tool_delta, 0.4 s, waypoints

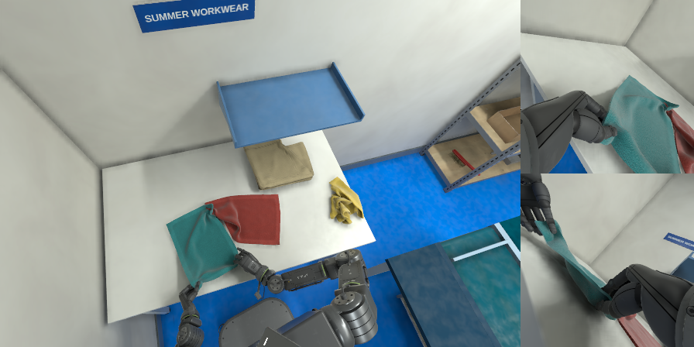R -34 1190 210, -55 73 40, -60 -68 42, 0, tips 14 31 105, 23 41 105, 4 41 106, -10 38 102, -23 75 92. L -189 1165 112, 43 42 80, 89 -34 -29, 0, tips 13 -34 105, 19 -45 107, 4 -43 108, -10 -38 102, -23 -40 92. Base. Camera 1214, 5 88 47, 100 -6 0

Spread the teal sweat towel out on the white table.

R496513513500502497500t501521491i493489495m500494497l500500500 L506488502503501499500t501482493i497514494m500508496r500499500l500499500 B487506486
